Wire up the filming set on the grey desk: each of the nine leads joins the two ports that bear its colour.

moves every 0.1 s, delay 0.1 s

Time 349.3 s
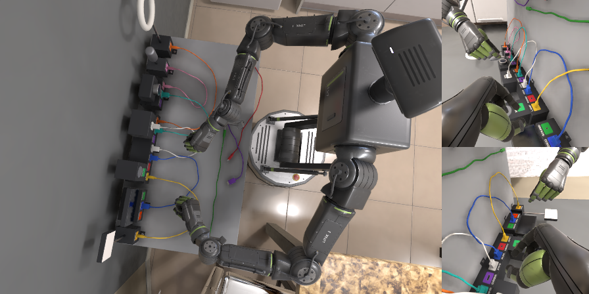C582 R472742293427568512481498402007t515531624i515563625m506543574r490540566l479539559e538704381 L464742235423561518479502402007t515469624i515437625m507457574r490459566l479461560e567707190

hold
hold
hold
hold
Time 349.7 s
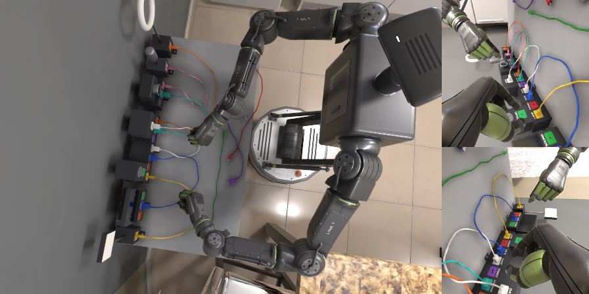C582 R473743294427568512482498402007t515531624i515563625m506543574r490540566l479539559e539704382 L464743236423561518479503402007t515469624i515437625m507457574r490459566l479461560e568708191

hold
hold
hold
hold
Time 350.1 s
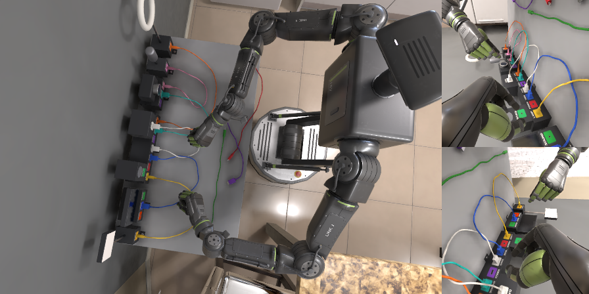C582 R474742294427568512481498402007t515531624i515563625m506543574r490540566l479539559e539705383 L465742237423561518479502402007t515469624i515437625m507457574r490459566l479461560e568707191

hold
hold
R503499504500502500500t500491500i500508500 L504499502500498500500t500508500i500492500
R506499507500504500500 L507499504500496499500
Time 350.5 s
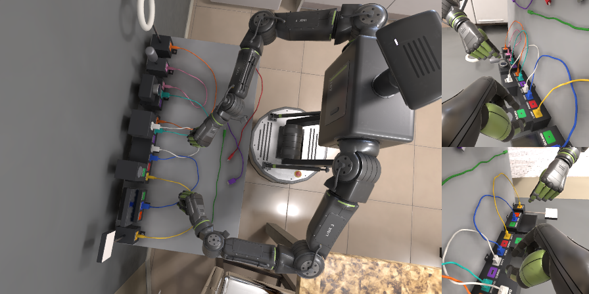C582 R473743294427568513481498402007t515531624i515563625m506543574r490540566l479539559e539705383 L465743236423561518479503402008t515469624i515437625m507457574r490459566l479461560e569707191

R510501512500508501500 L511500506500493497500
R513502516501512501500 L515502507499489496500
R516502520501515501500 L519503508499486495500
R518502523501517501500 L522503510500484495500
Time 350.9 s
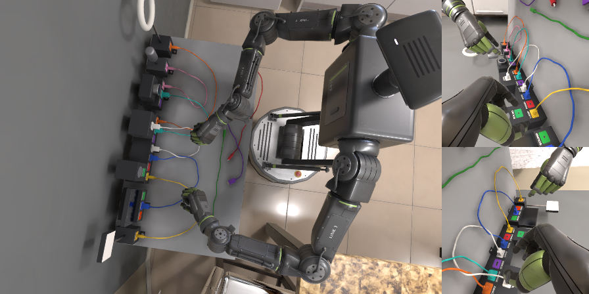C582 R478744300429567523468499405019t515523624i515571625m506543574r490540566l479539559e542709385 L470744238424565507493503400019t515477624i515429625m507457574r490459566l479461560e574700186

R516502521501515501500 L520502510500486496500
R512502516500512501500 L517502508500490497500
R510502513500510501500 L515502507501491497500
R510501512501509500500 L515503507501491497500
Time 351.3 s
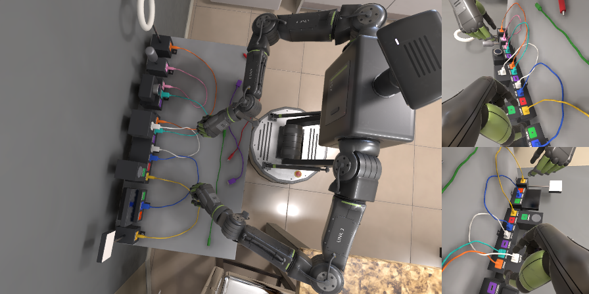C582 R484745308435566537449498414020t515523624i515571625m506543574r490540566l479539559e544714386 L478746240428569493512502401019t515477624i515429625m507457574r490459566l479461560e577691184

R509501511501508500500 L515503508500492498500
R508501510501507500500 L516504508499494499500
R507501509501507500500 L516503508500495500500
R507500509500507501500 L517503508500494500500
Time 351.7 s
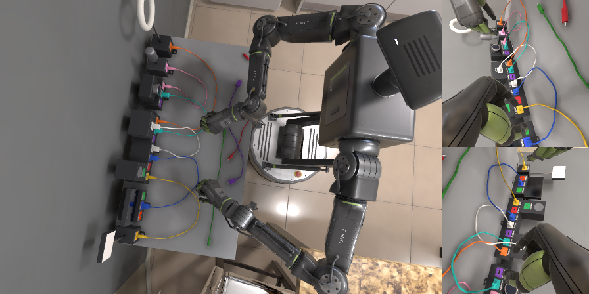C582 R487746313440565546439499420020t515523624i515571625m506543574r490540566l479539559e545716385 L484748243431571485523502403019t515477624i515429625m507457574r490459566l479461560e579689183

R507500509500506501500e500500499 L517504507499494499500
R507501510501506500500 L517505507499494500500
R508501511501508500500 L520506508499495501500
R510502512501509500500 L524508510498495502500
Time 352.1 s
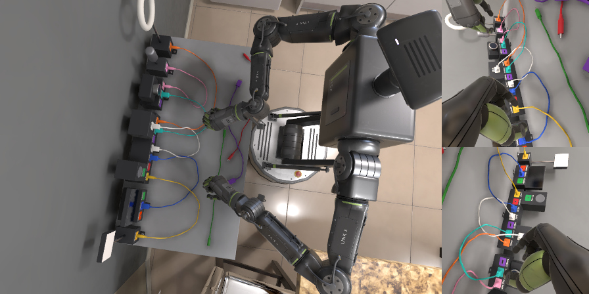C582 R490746317444565552432499427020t515523624i515571625m506543574r490540566l479539559e545717385 L491750245432570479531501405019t515477624i515429625m507457574r490459566l479461560e581688182

R510502512500509501500 L526508510498495503500
R510502514500510501500 L528509511498496504500
R513504519501514500500 L536514514497496506500
R517505524502517500500 L543520516497495507500
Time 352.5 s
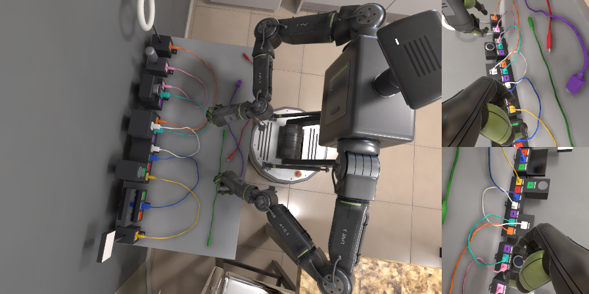C582 R495748323452564560422499438020t515523624i515571625m506543574r490540566l479539559e547720385 L502754249431566472538501407019t515477624i515429625m507457574r490459566l479461560e584691182

R519506526502519501500 L536524513497496506500
R518507526501519501500 L524526509498497505500
R514506521501515500500 L511519504
R510504515501511500500 L503511501
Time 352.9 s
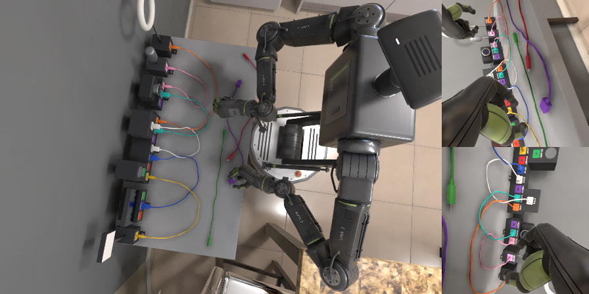C582 R503751334469563572408499461020t515523624i515571625m506543574r490540566l479539559e550724384 L515764253427560466544502410019t515477624i515429625m507457574r490459566l479461560e592706185

R508503512501510500500e522530491 L500506501
R509504514501511500500e539548484 L500505501
R514507521501514500500e550552479 L501502501
R517507525502517501500e549543476
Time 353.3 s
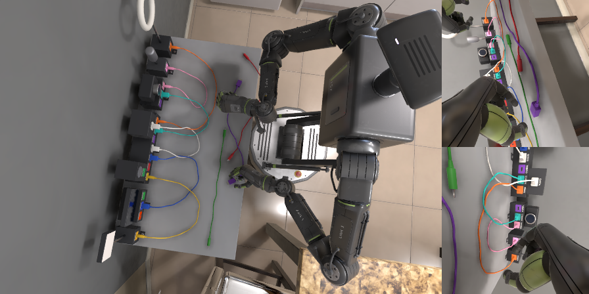C582 R507753340481562576403500476020t515523624i515571625m506543574r490540566l479539559e564740379 L515767253427560466544502410019t515477624i515429625m507457574r490459566l479461560e593708186

R518509528502519500500e545533477
R518510529502519500500e538524479
R518511528503519500500e533517483
R517514527503518500500e529513484
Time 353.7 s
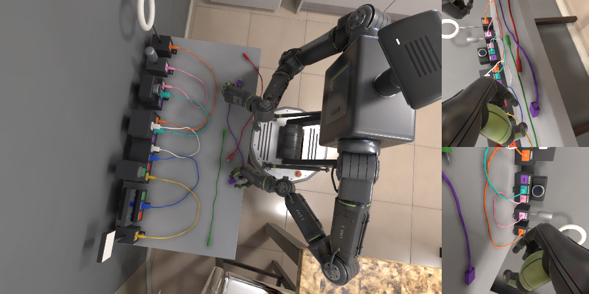C582 R516757352504560580400501504020t515523624i515571625m506543574r490540566l479539559e581752370 L515767253427560466544502410019t515477624i515429625m507457574r490459566l479461560e593708186

R513519521502514500500e527510485
R509524515501510500500e522508490
R505521508
R502515503
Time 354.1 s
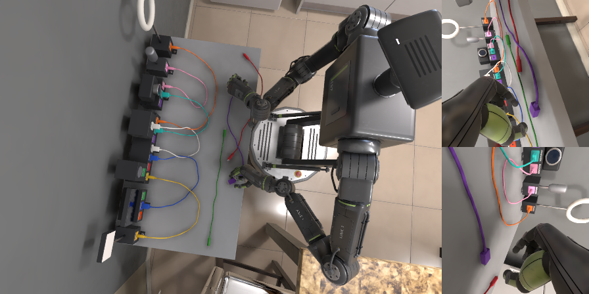C582 R522766360519558579403501523020t515523624i515571625m506543574r490540566l479539559e590755366 L515767253427560466544502410019t515477624i515429625m507457574r490459566l479461560e593708186

R500507501500500500500
hold
hold
hold
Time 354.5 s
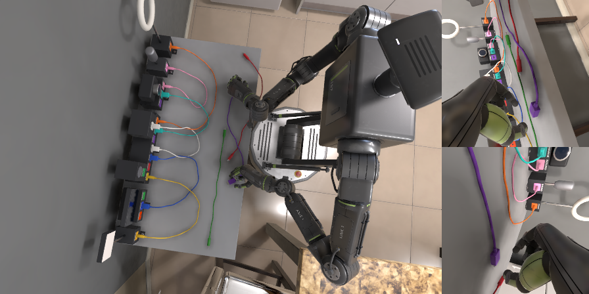C582 R522769360519558579403501523020t515523624i515571625m506543574r490540566l479539559e591755366 L515767253427560466544502410019t515477624i515429625m507457574r490459566l479461560e593708186

hold
hold
L500500501
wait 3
R501504501500501500500 L500503501
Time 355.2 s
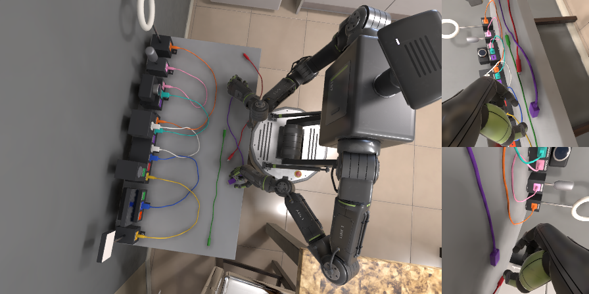C582 R522769360519558579403501523020t515523624i515571625m506543574r490540566l479539559e591755366 L515768253427560466544502410019t515477624i515429625m507457574r490459566l479461560e593708186

R501509501 L500508501
R500515502 L500513501499500501500
R500518502500501501500 L500516502
R501516501 L500514502
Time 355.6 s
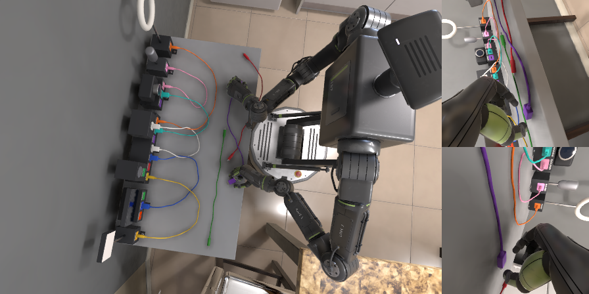C582 R522775360520558579403500525020t515523624i515571625m506543574r490540566l479539559e592756366 L515773253427559465544502410019t515477624i515429625m507457574r490459566l479461560e595713188

R501511500 L501509501
R500505500 L501504501
R500502501
hold
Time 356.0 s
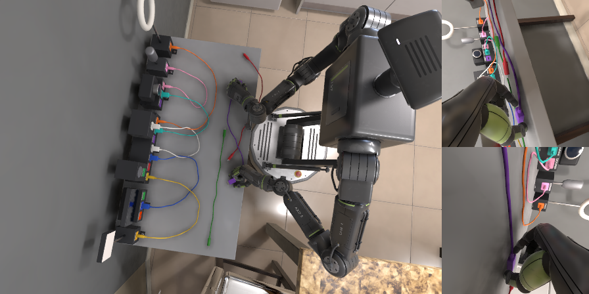C582 R522777360520558579403499525020t514522624i515571625m506543574r490540566l479539559e593756365 L515775254427558466544502410019t515477624i515429625m507457574r490459566l479461560e596715189

L500500500
Rt501506501i500496501 Lt500495500i500505500
Rt501502500i500498500 Lt500499500i500502500
Rt502508499i501493499m500500499r500500499l500500499 Lt501494499i501506499m500500499r500500499l500500499
Rt502513497i502487497m500500497r500500497l500500497 Lt501489498i502511498m500500497r500500497l501500497
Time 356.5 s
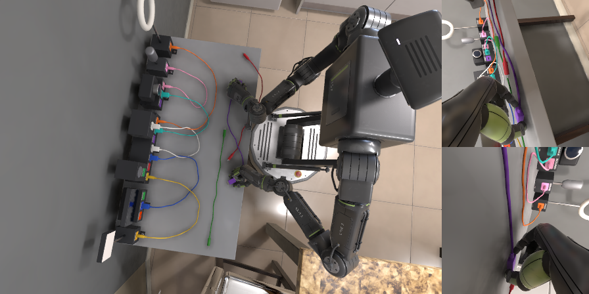C582 R522778360520558579403499525016t513526624i515569625m506543574r490540565l479539559e593756365 L515775254427559466544502410015t515474624i515431625m507457574r490459565l479461559e597715189

R501500501t502514497i502486497 Lt501488497i502512497
R501497501t502510498m500500497r500500497l501500497 L500496500t501491498i502510497m500500497r500500497l501499497
R501492500i502490498m500500497r500500497 L500492501i501509498m500500497r499500497l501500497
R500485499t501505499i501495499m500500497r500500497l501501498 L501484502t500495499i500506499m500500497l500500498
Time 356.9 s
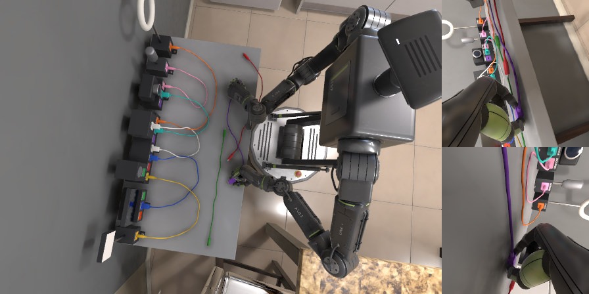C582 R522776360520558579403500525006t515532623i516563624m506543569r490540561l479539556e592756365 L515774253427559465544501410006t515468623i516437624m507457570r490460561l479461555e596714188

R499480498t501502500i500499500m500500497r500500497l500500498 L503479503t500498500i500502500m500500497r500500497l500500498
R499483499m500500497r500501498l500500498e491497501 L503482502t500499500i500501500m500500497l500499498
R499487499t501504499i500497499m500501498l500501499e490497504 L502488502t500497500i500502500r500499498
Rr499502499 L501494502m500499499l500499499
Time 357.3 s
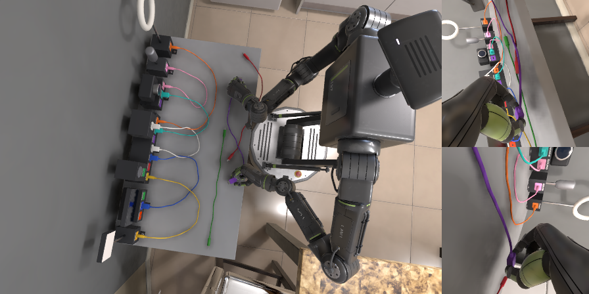C582 R521770359520558579403500525007t515531624i516564625m507543566r491540559l479540553e589755366 L516767254427559466544502410007t515469623i515437625m507457566r490459559l479460553e594709186

Rl500501500 Lt500496499i500504499r499499500l500499500
R501499501t500504499 Li501505499
hold
Rt500505499i500495499 L500498501t501495499i501505499
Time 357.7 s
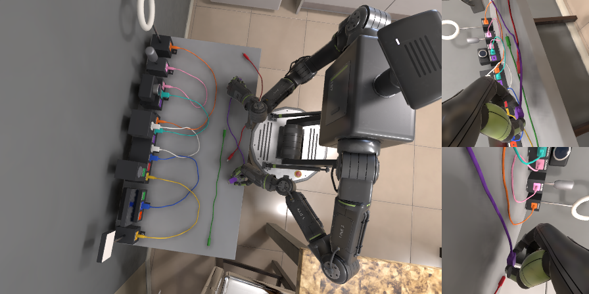C582 R521769359520558579403500525007t515531624i516564625m507544565r490542558l479541553e589755366 L516767254427559466544501410007t515469623i516437625m507456565r490459559l478459553e594709186

R499495501500498500500 L499494501
R497489500500497500500l500500499 L496489502500501500500t501494499r500499499
R493480500500494500500t501506499i501495499m500501499r500501499e496499499 L491480503500502499500i500506498m499500499l500500499
R490471500500491500500e495498499 L486472505501502499500
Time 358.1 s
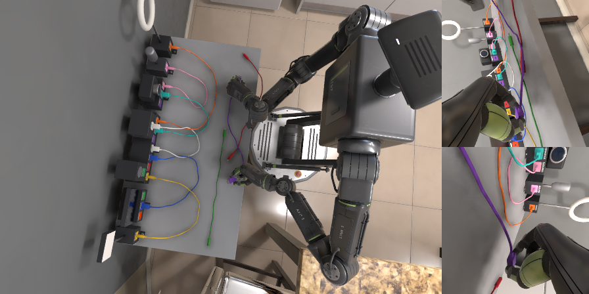C582 R520765359516558580402500520007t515532624i515563625m507544565r490542558l478541552e588755366 L514763255427559467542501409007t515468624i515437625m507456565r490458558l478459553e591706185

R486466500499487500500i501494499e493497501 L480465507501503498500m500500499
R483465500499484499500e489496504 L473462509501505498500
R482472500500483499500t500507498i501493498 L464468510501506497500
R481480500500482500500t500509498i501491498m500500499r500500499l500500499 L457477512502507496500r500500499
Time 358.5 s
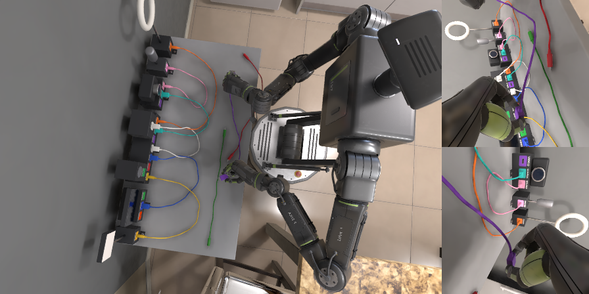C582 R512751358499559581400501498007t515532624i516563625m507545564r490542557l478541552e584753368 L502749258427562472536501407007t515468624i515437625m507456564r490458558l478459552e582700184

R480487500500482500500t501507498i501493498e489495520 L452484514502508496500t500492498i501507498
R480491499500482500500e490494523 L451488516502509497500t500491498i501509498m500499499r500499499l500499499
R481494500500482500500t501509498i501492498 L453492518502510498500t501489497i502510497r500499499
R481494500499482500500t501507498i501494499 L454496521502510499500t501488496i502512496
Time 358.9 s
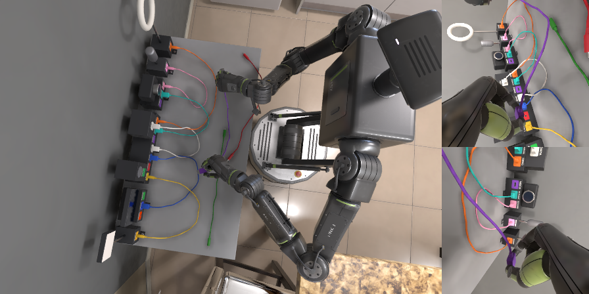C582 R502747358478559578404502471007t514532624i516563625m507545563r490542557l478541551e580751377 L482744265427567483523500403007t515468624i515437625m507455564r490457557l478458551e569707191

R481494500499482500500t501509497i501492498r500501499 L456501524502511500500t501487496i502514496m500500499
R481495500499482500500t501510497i501490497e492492525 L460505526501511501500t501486496
R481497498500482500500t501511496i501488496l500501500e491490526 L462509529501512502500
R480497497500482500500t502513496i502487496m500500499 L464513531500512503500i502514495
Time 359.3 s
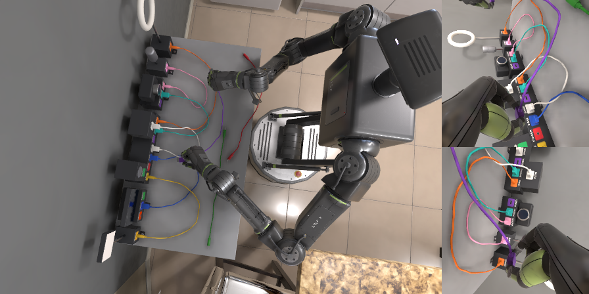C582 R492745357458559569415502447007t514532624i515563625m507545563r490543556l478541551e577748387 L463747278425567497506502400006t515467624i515438625m507455563r490457556l478458551e553712202

R480498496499482500500t502515495i502486495 L466516531500512504500
R479500496499482500500 L468518531500511504500
R479501494499482500500 L471520528500510504500
R478502493499482500500i502487496 L475523524500508503500
